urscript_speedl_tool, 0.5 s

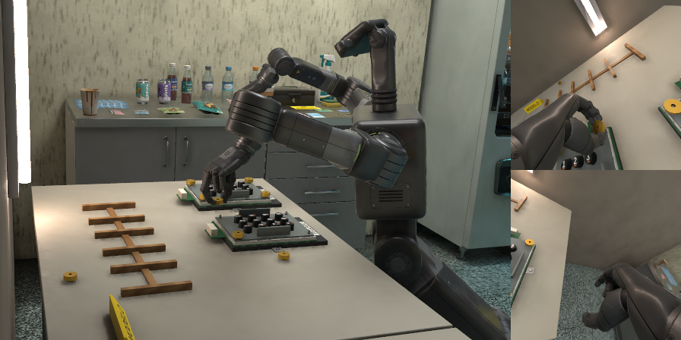R -14 382 2094, 0 100 0, -99 0 15, 35, tips 15 12 125, 15 81 125, 6 44 74, -10 40 66, -22 40 59. L -63 494 1603, -1 100 1, 87 0 49, 19, tips 15 -30 124, 24 -64 125, 7 -64 125, -10 -43 56, -22 -42 51. Base. Camera 568, 2 25 97, 100 -6 0

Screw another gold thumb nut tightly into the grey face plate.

speedl(in_tool([-0.001, 0.000, 0.000, 0.00, 0.00, 0.00]), a=5) # right
rq_move(161) # right
set_thumb([0.000, 0.000, 0.000]) # right
set_index([0.000, 0.000, 0.000]) # right
set_middle([0.000, 0.000, 0.000]) # right
set_ring([0.000, 0.000, 0.000]) # right
set_little([0.000, 0.000, 0.000]) # right
speedl(in_tool([-0.019, 0.001, 0.027, 0.00, 0.00, -0.03]), a=5) # left
rq_move(243) # left
set_thumb([0.000, 0.000, 0.000]) # left
set_index([0.000, 0.000, 0.000]) # left
set_middle([0.000, 0.000, 0.000]) # left
set_ring([0.000, 0.000, 0.000]) # left
set_little([0.000, 0.000, 0.000]) # left
set_base([0.000, 0.000, 0.000])
